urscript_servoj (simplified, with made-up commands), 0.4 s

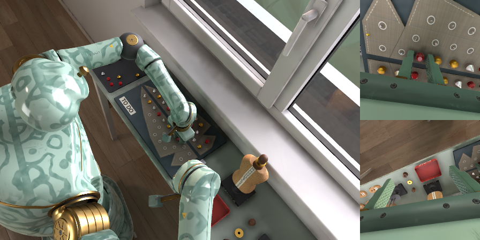R joints 147 71 -103 130 -106 130 -166, 342 -298 1094, 0 0 -100, 0 100 0, 110. L joints 101 8 -110 87 115 -84 113, 485 3 817, 0 1 -100, -18 98 1, 25. Torso joints 257. Base. Camera 202 -416 1847, 27 42 -87, 90 -44 7
right: servoj([2.5615, 1.2364, -1.8049, 2.2656, -1.8537, 2.2654, -2.8982])
right: rq_move(0)
left: servoj([1.7567, 0.1481, -1.9127, 1.5181, 1.9997, -1.4693, 1.9772])
left: rq_move(196)
set_torso([0.257])
set_base([0.000, 0.000, 0.0000])

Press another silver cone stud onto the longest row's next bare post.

left: servoj([1.7831, 0.1604, -1.9060, 1.5421, 2.0248, -1.4851, 1.9872])
set_base([0.000, 0.000, 0.0005])
